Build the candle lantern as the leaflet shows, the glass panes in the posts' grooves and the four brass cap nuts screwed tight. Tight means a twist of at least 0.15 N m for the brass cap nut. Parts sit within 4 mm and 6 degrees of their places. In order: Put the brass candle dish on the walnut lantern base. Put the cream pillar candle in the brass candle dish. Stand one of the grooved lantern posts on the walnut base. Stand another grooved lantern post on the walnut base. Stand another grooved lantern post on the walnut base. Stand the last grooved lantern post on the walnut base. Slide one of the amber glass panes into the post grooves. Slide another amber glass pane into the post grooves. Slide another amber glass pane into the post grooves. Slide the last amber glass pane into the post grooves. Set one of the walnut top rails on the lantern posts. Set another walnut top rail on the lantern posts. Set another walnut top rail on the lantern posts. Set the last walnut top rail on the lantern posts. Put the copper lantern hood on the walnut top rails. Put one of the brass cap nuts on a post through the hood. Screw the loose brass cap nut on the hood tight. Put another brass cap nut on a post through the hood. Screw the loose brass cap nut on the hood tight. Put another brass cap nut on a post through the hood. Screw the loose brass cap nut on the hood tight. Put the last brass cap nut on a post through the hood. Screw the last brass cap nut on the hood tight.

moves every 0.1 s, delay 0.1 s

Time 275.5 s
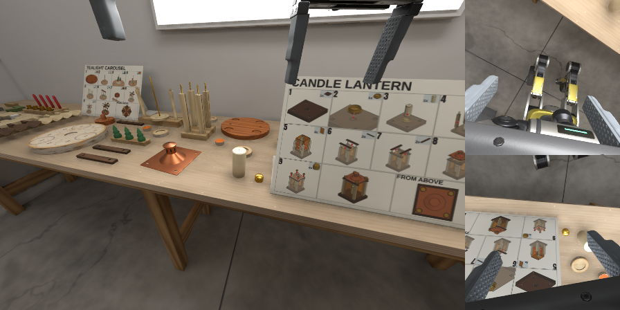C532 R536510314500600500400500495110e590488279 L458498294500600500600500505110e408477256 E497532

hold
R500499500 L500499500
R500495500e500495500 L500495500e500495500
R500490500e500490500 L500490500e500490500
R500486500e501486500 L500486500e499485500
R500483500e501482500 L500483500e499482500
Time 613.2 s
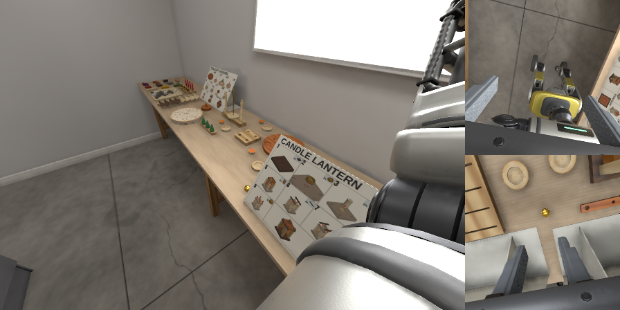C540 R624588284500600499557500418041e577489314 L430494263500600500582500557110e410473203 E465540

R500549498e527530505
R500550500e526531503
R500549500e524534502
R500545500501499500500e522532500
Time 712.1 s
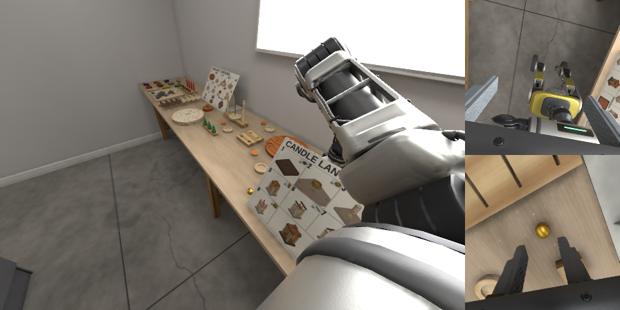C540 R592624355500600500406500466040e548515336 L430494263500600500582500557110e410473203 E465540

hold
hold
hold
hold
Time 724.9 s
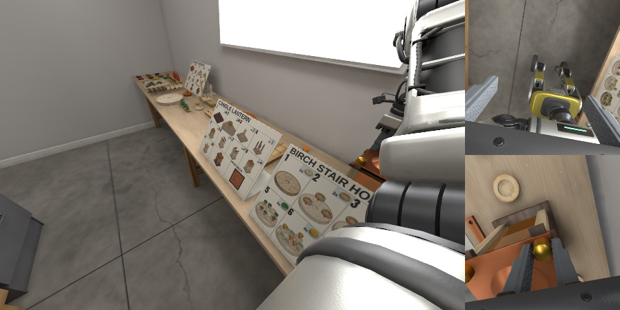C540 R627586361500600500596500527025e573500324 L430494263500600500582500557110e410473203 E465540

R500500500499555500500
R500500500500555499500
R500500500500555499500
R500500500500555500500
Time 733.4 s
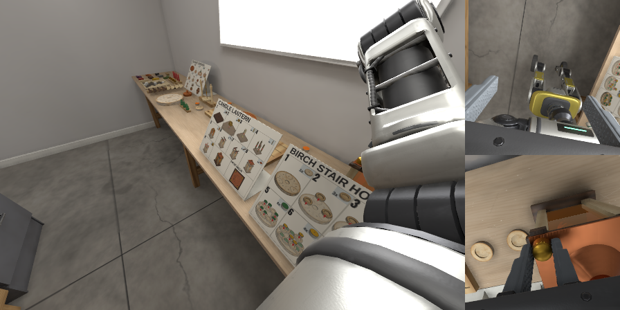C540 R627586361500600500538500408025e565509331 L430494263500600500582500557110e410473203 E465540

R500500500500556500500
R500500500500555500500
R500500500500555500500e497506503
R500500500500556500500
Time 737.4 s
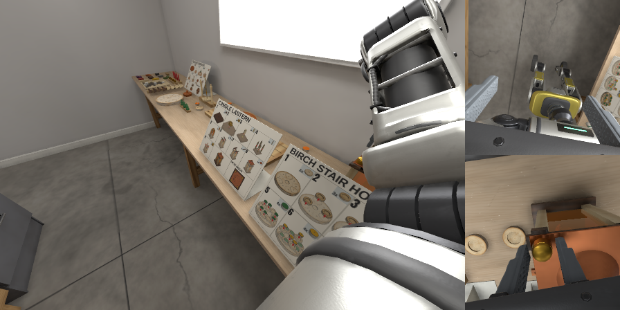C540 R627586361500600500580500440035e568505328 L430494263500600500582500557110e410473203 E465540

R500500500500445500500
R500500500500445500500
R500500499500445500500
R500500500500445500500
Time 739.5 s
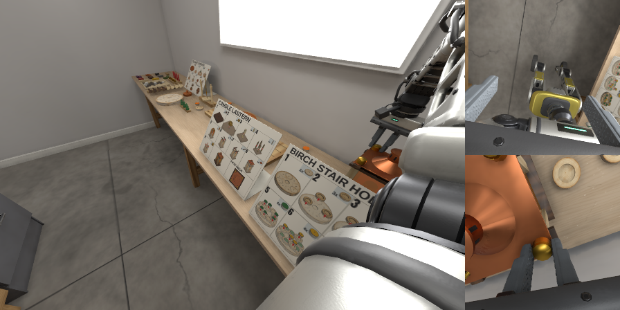C540 R627586361500600500457500590025e584496315 L430494263500600500582500557110e410473203 E465540

R500500500500504500500
R500500500500523500500
R500500500500544500500
R500500500500553500500
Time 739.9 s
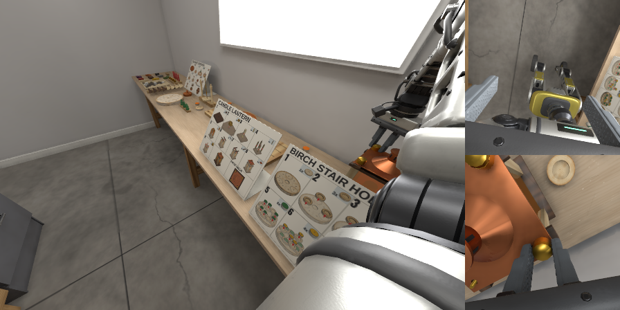C540 R627586361500600500490500599025e581497317 L430494263500600500582500557110e410473203 E465540

R500500500500555500500
R500500500500555500500
R500500500500555500500
R500500500500555500500
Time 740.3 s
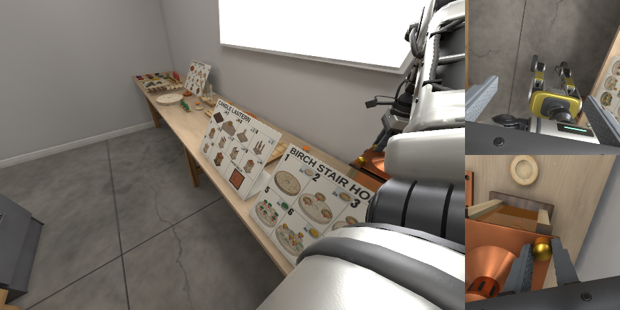C540 R627586361500600500566500575025e576499321 L430494263500600500582500557110e410473203 E465540

R500500500500555500500
R500500500500555500500
R500500500500555500500
R500500500499555500500
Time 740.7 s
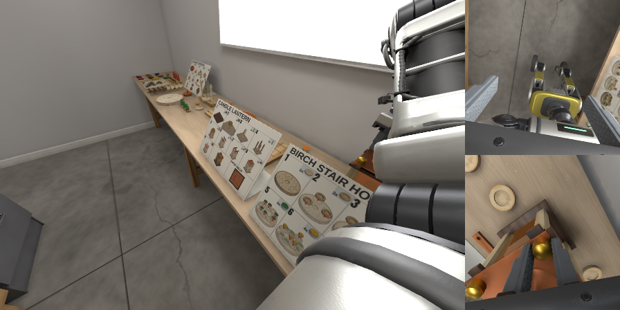C540 R627586361500600500600500503025e571502326 L430494263500600500582500557110e410473203 E465540

R500500500499555500500
R500500501500555500500
R500500500500555499500
R501500500500555499500e494506505
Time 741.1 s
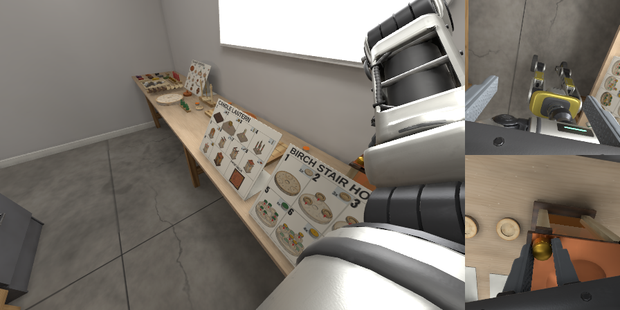C540 R627586361500600500570500429025e567507329 L430494263500600500582500557110e410473203 E465540

R501500500500555500500
R501500500500555500500
R501500500500555500500
R500500500500555500500
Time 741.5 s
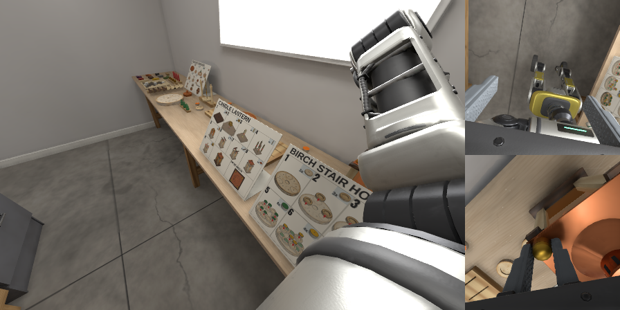C540 R627586361500600500496500400025e565510331 L430494263500600500582500557110e410473203 E465540

R501500500500555500500
R501500500499556500500
R500500499499556500500
R500500499500555500500
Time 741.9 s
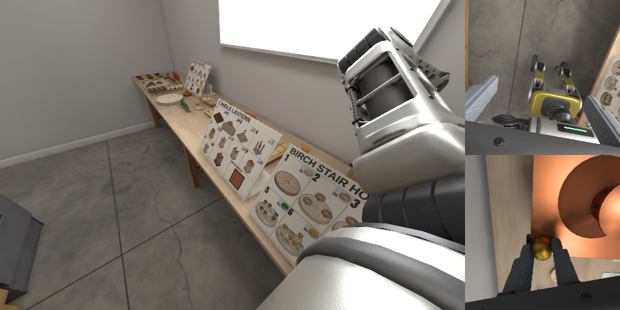C540 R627586361500600500423500436025e563515333 L430494263500600500582500557110e410473203 E465540

R500500499500555500500
R500500500499555500500
R500500500499555500500
R500500500500555500500
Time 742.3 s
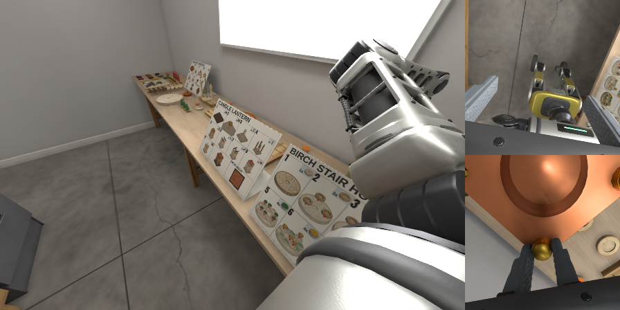C540 R627586361500600500401500512025e561519335 L430494263500600500582500557110e410473203 E465540

R500500499500555500500
R500500500500555500500
R500500500500552500500
R500500500500533500500
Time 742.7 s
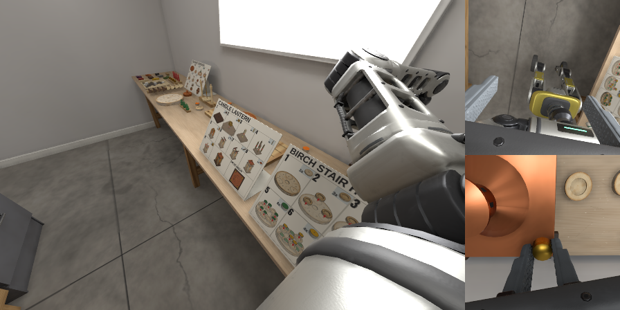C540 R627586361500600500440500580025e560522336 L430494263500600500582500557110e410473203 E465540

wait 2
R500500500500500500500
hold
R500500500500500500515
R500500500500500500510
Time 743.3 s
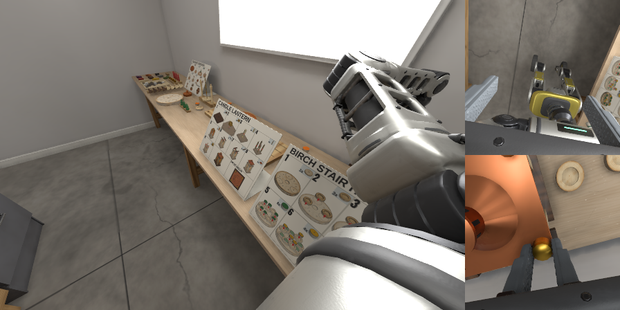C540 R627586361500600500449500586025e560522336 L430494263500600500582500557110e410473203 E465540

hold
hold
R500500500500496500500
R500500500500478500500
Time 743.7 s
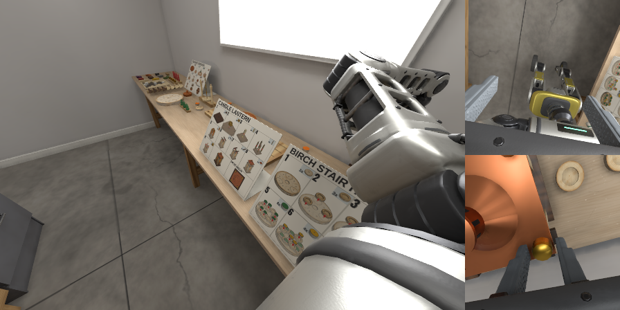C540 R627586361500600500448500585035e560522336 L430494263500600500582500557110e410473203 E465540

R500500500500459500500e501492498
R500500500500449500500
R500500500500447500500
R500500500500447500500
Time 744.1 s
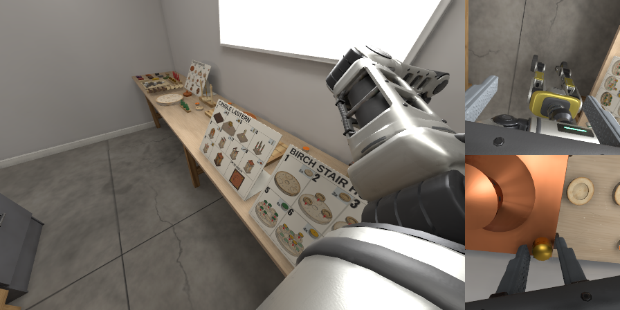C540 R627586361500600500409500541035e561519335 L430494263500600500582500557110e409473203 E465540

R500500500500448500500
R500500500500448500500
R500500500500447500500
R500500500500447500500
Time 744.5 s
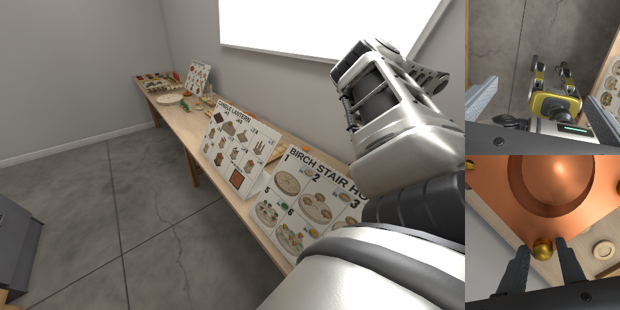C540 R627586361500600500407500464035e562517334 L430494263500600500582500557110e409473203 E465540

R500500500500448500500e504490496
R500500499500448500500
R500500500500447500500
R500500500500447500500
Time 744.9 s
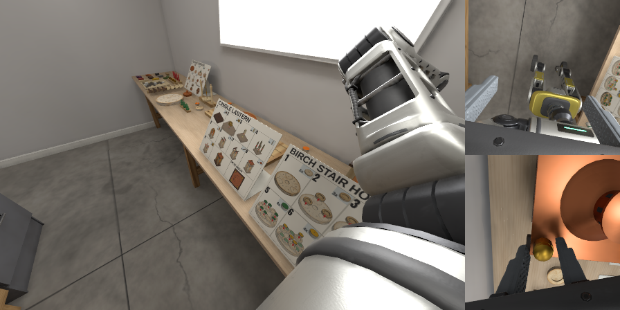C540 R627586361500600500459500409035e564512332 L430494263500600500582500557110e410473203 E465540

R500500500500447500500
R500500500500448500500
R500500500500448500500
R500499500501447500500
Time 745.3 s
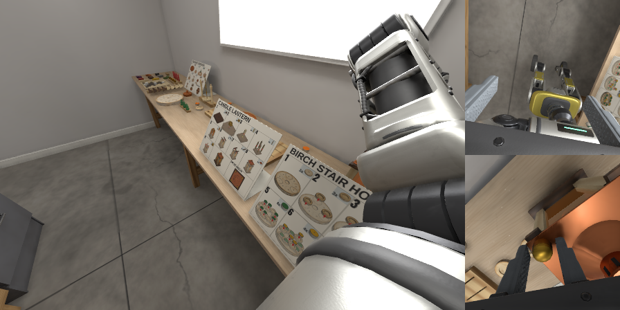C540 R627586361500600499536500407035e566509331 L430494263500600500582500557110e410473203 E465540

R500500500501447500500e507488492
R500500500500448500500
R500500500500448500500
R500500500500447500500
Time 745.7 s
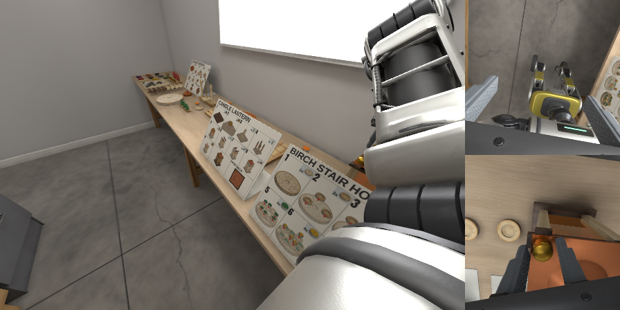C540 R627586361500600500591500459035e569504328 L430494263500600500582500557110e410473203 E465540

R500500500500447500500
R500500500500448500500
R500500500500448500500
R500500500500447500500
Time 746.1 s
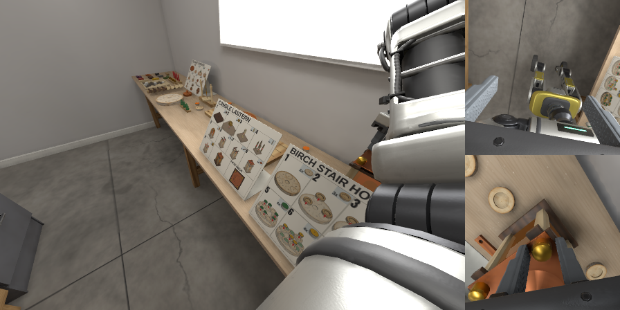C540 R627586361500600500593500536035e573501324 L430494263500600500582500557110e410473203 E465540

R500500500500447500500
R500500500500448500500
R500500500500448500500
R500500500500448500500e514493487
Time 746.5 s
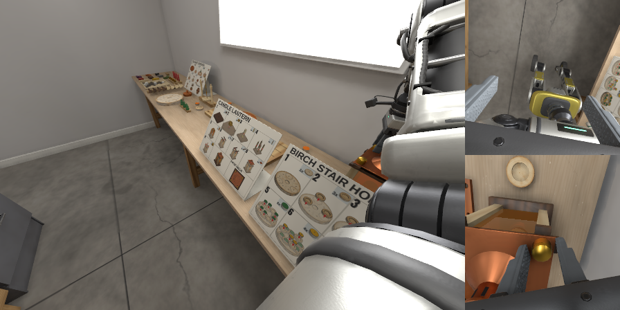C540 R627586361500600500540500592035e577498320 L430494263500600500582500557110e410473203 E465540

R500500500500451500500
R500500500500469500500
R500500500500489500500
hold
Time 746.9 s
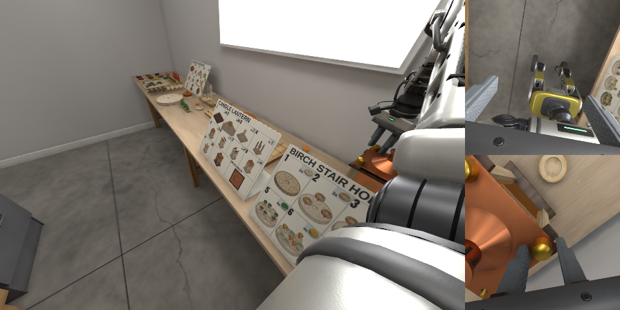C540 R627586361500600500484500599035e581497317 L430494263500600500582500557110e409473203 E465540

hold
R500500499500501500466
hold
R500500500500500500500
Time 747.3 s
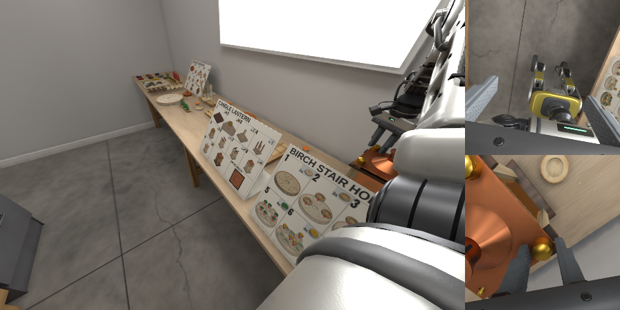C540 R627586361500600500485500599025e581497317 L430494263500600500582500557110e410473203 E465540

hold
R500500500500504500500
R500500500500523500500
R500500500500543500500
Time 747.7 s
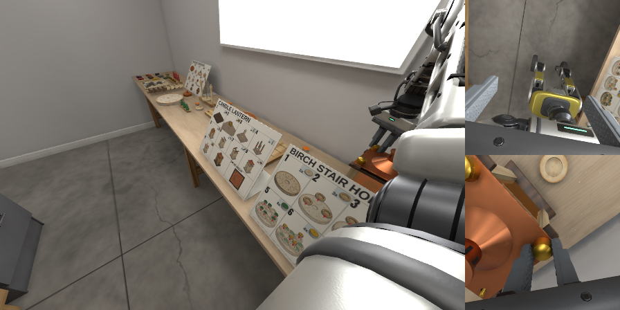C540 R627586361500600500499500600025e580497318 L430494263500600500582500557110e410473203 E465540

R500500500500552500500
R500500500500554500500
R500500500500555500500
R500500500500555500500
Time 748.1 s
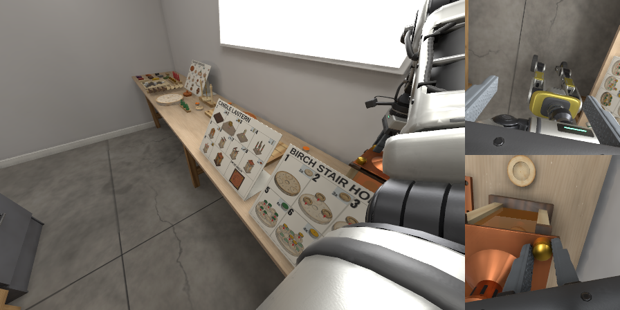C540 R627586361500600500571500571025e575500322 L430494263500600500582500557110e410473203 E465540

R500500500500555500500
R500500500500555500500
R500500500500554500500
R500500500500554500500
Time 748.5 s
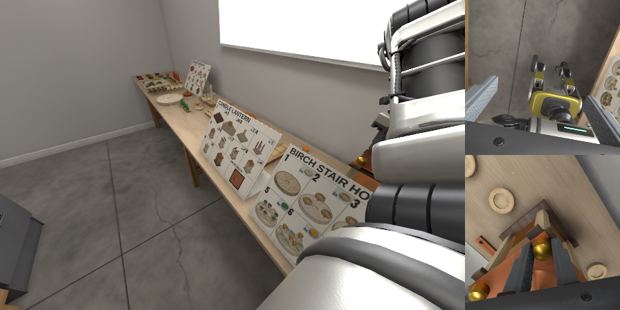C540 R627586361500600500600500497025e570503326 L430494263500600500582500557110e410473203 E465540

R500500500500555500500
R500500500499555500500
R500500500499555500500
R500500500500555500500
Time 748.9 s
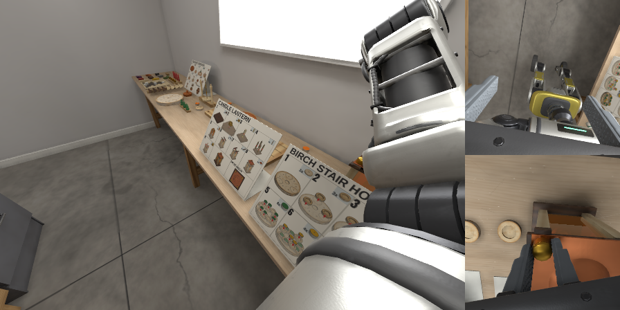C540 R627586361500600500566500425025e567508330 L430494263500600500582500557110e410473203 E465540

R500500500500555500500
R500500500500554500500
R500500500500554500500
R500500500499555500500e496507503
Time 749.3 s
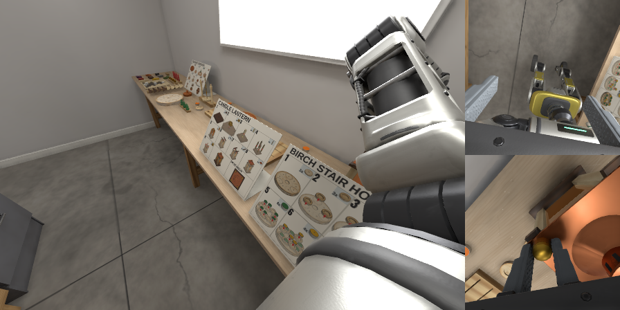C540 R627586361500600500490500400025e564512332 L430494263500600500582500557110e410473203 E465540

R501500500499555500500
R501500500500555500500
R500500499500555500500
R500500499500551500500
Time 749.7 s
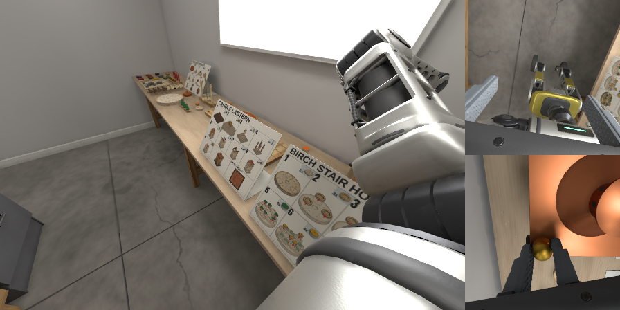C540 R627586361500600500421500439025e562515334 L430494263500600500582500557110e410473203 E465540

R500500499500532500500
R500500499499512500500
hold
R500500500500501500500
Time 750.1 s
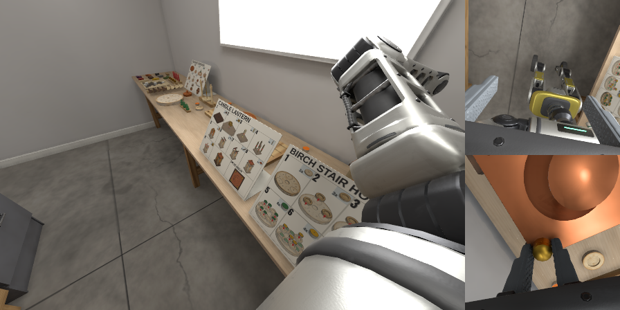C540 R627586361500600500407500464025e562517334 L430494263500600500582500557110e410473203 E465540

R500500500500502500500
R500500500500512500500
R500500500500523500500
R500500500500528500500
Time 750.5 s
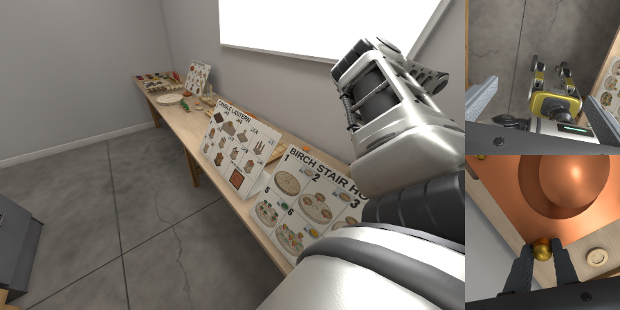C540 R627586361500600500402500480025e562518334 L430494263500600500582500557110e410473203 E465540

R500500500500527500500
R500500500500517500500
hold
hold
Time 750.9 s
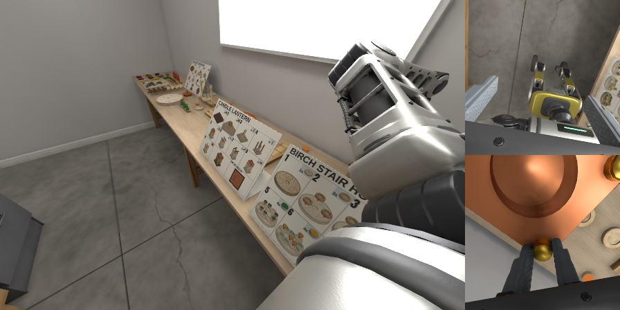C540 R627586361500600500400500505025e561519335 L430494263500600500582500557110e410473203 E465540

R500500500500500500517
hold
hold
hold
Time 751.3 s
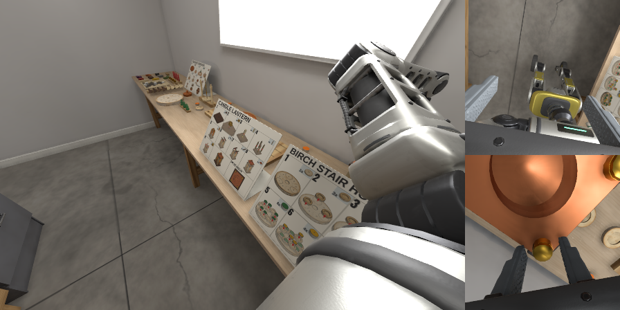C540 R627586361500600500400500505042e561519335 L430494263500600500582500557110e410473203 E465540

R500498500
R500486500
R500472500
R499459500
R497452498
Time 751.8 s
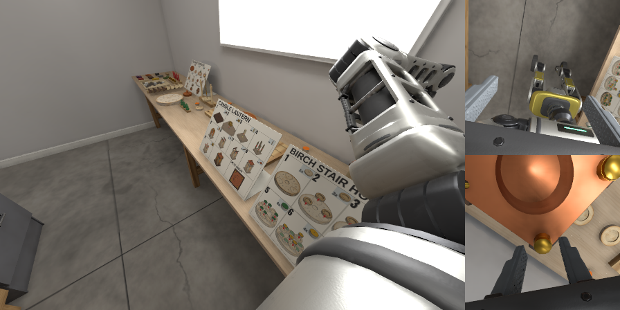C540 R627578361500600500400500505042e561514334 L430494263500600500582500557110e410473203 E465540

R493455495
R491464493
R493480495
hold
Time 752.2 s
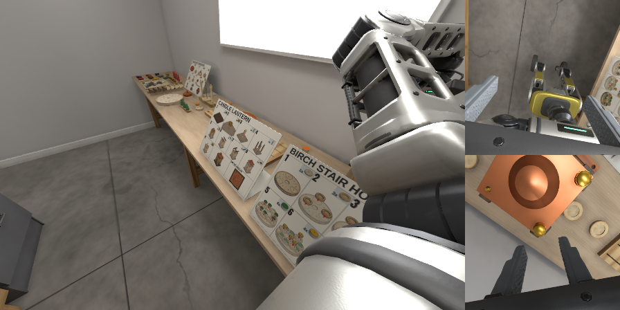C540 R625561359500600500400500505042e557507332 L430494263500600500582500557110e410473203 E465540

R500500500
hold
B501500500
B506500500
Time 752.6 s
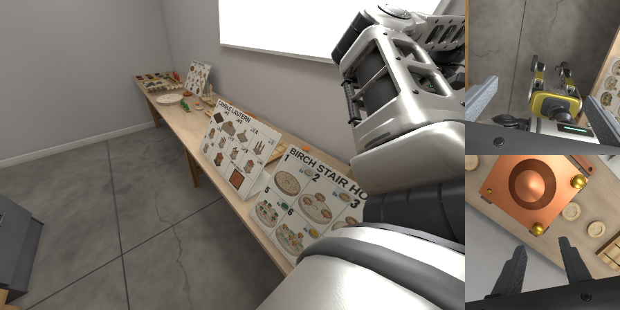C540 R624560358500600500400500505042e557507332 L430494263500600500582500557110e409473203 E465540

B516500500
B528500500
B539500500
B549500500
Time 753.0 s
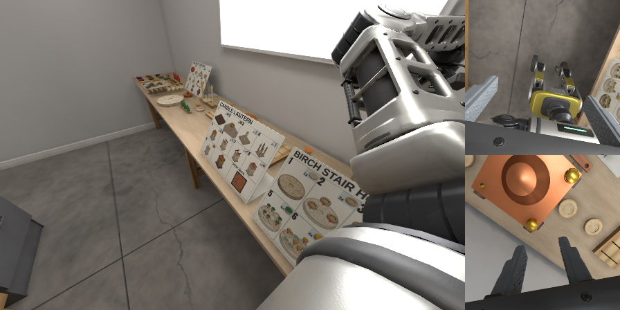C539 R624560359500600500400500505042e555507335 L430494263500600500582500557110e408473205 E465540

B556500500
B562500500
B565500500
B566500499
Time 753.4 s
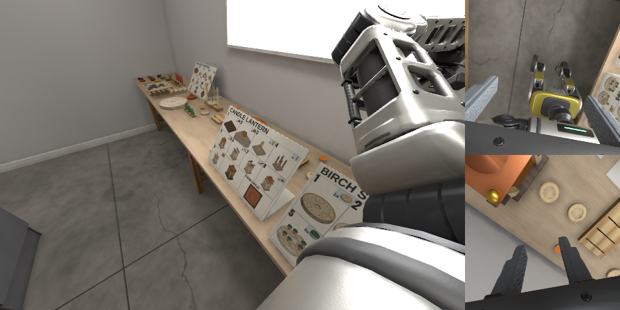C540 R624560359500600500400500505042e555507335 L430494263500600500582500557110e407473206 E465540

B565500499
B562500500
B557500500
B550500500
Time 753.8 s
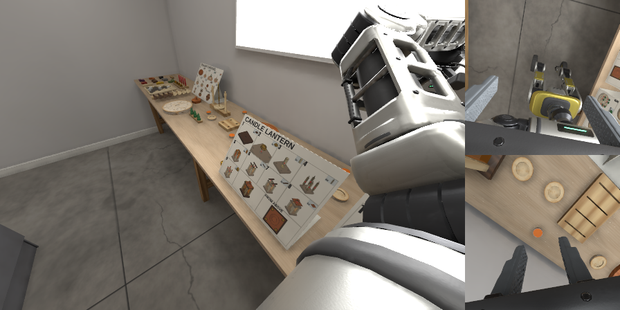C540 R624560358500600500400500505042e556507334 L430494263500600500582500557110e408473205 E465540

B541500500
B531500500
B520500500
B509500500
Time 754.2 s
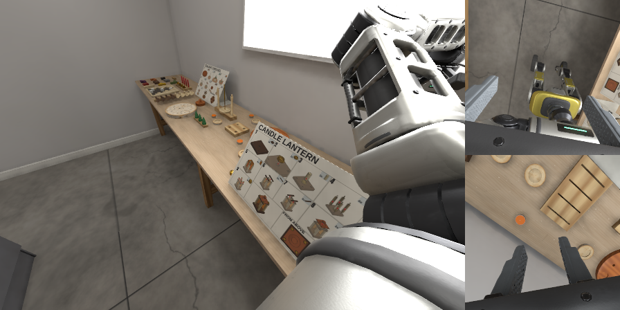C540 R624560358500600500400500505042e557507332 L430494263500600499582500557110e409473203 E465540

hold
hold
hold
hold
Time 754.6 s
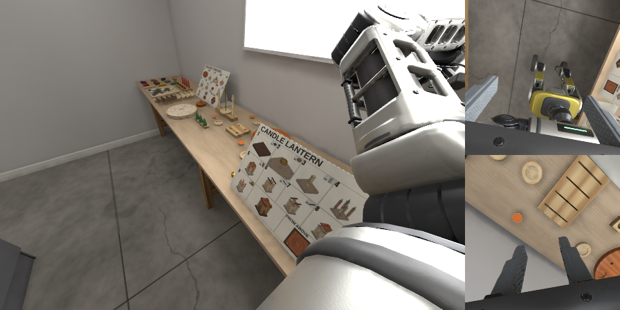C540 R624560359500600500400500505042e557507332 L430494263500600500582500557110e409473203 E465540

hold
hold
hold
R486499502500498500503
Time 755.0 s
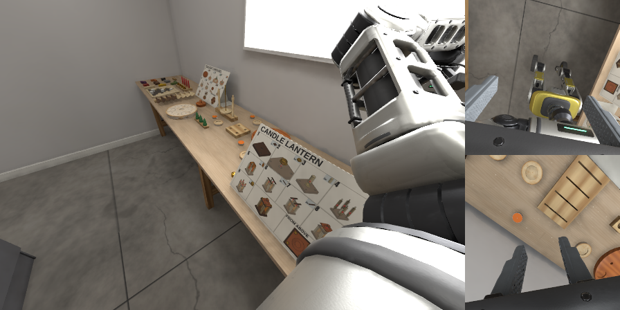C540 R624560358500600500400500505042e557507332 L430494263500600500582500557110e410473203 E465540

R471499505500497500500
R457499508500496500496
R450500509500495500500
R447500509500494500500
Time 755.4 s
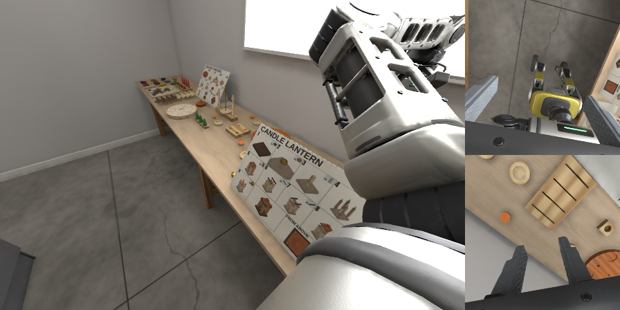C540 R608560361500600500400500499041e541506333 L430494263500600500582500557110e410473203 E465540

R447500509500494500500
R447500509499494500500
R446500509499494501500
R446500509500494501500
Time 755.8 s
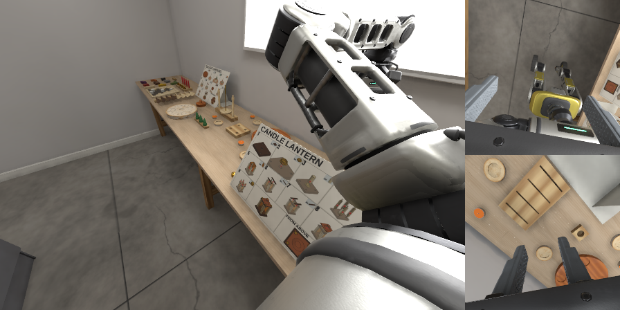C540 R584560365500600500401500490041e522506329 L430494263500600500582500557110e410473203 E465540

R447500509500494500500
R447500509500494500500
R446499510500494501500e469501483
R447500510500494501500e472501482
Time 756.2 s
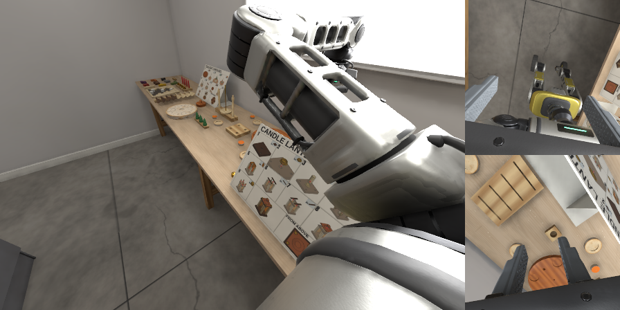C540 R561560369500600500402500481041e506508323 L430494263500600500582500557110e410473203 E465540

R447500509500494500500e474503482
R446500509499494500500
R446500509500494500500
R447502509500494501500
